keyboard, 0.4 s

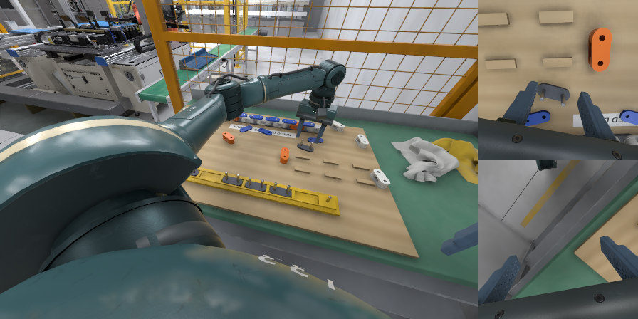R 366 278 49, 0 100 0, -64 0 77, 110. L 246 365 495, -1 100 -1, -86 0 51, 56. Base. Head 50 44. Camera 456, 0 70 72, 100 0 0

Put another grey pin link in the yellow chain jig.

L> d16 f15 w27 e2
